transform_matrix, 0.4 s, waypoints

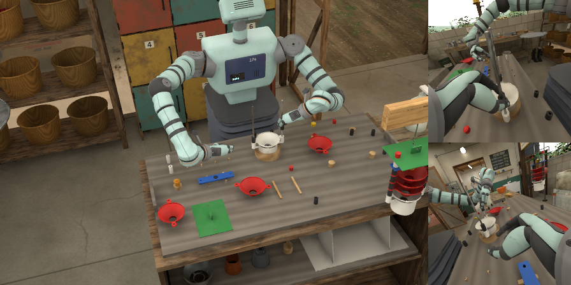R 455 -193 150, -76 44 -47, 50 86 0, 15, tips 13 20 104, 13 59 105, 5 36 62. L 404 60 158, -55 -17 -82, -26 97 -3, 3, tips 13 -28 104, 13 -50 105, 5 -37 56. Base. Camera 1873 -493 1306, -78 14 -62, 24 97 -8
right matrix: -0.408 0.502 -0.763 0.455 0.239 0.865 0.442 -0.193 0.881 -0.002 -0.473 0.150; gripper: 0.015; thumb: 0.013 0.020 0.104; index: 0.013 0.059 0.105; middle: 0.005 0.036 0.062
left matrix: -0.796 -0.256 -0.549 0.404 -0.194 0.966 -0.170 0.060 0.574 -0.029 -0.818 0.158; gripper: 0.003; thumb: 0.013 -0.028 0.104; index: 0.013 -0.050 0.105; middle: 0.005 -0.037 0.056
base: 0.000 0.000 0.000

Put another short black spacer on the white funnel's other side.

right matrix: -0.408 0.502 -0.763 0.455 0.239 0.865 0.441 -0.193 0.881 -0.003 -0.473 0.150; gripper: 0.016; thumb: 0.013 0.019 0.104; middle: 0.005 0.036 0.063
left matrix: -0.797 -0.256 -0.547 0.404 -0.196 0.966 -0.168 0.060 0.571 -0.027 -0.820 0.124; gripper: 0.000; thumb: 0.013 -0.034 0.102; index: 0.013 -0.045 0.103; middle: 0.005 -0.037 0.057
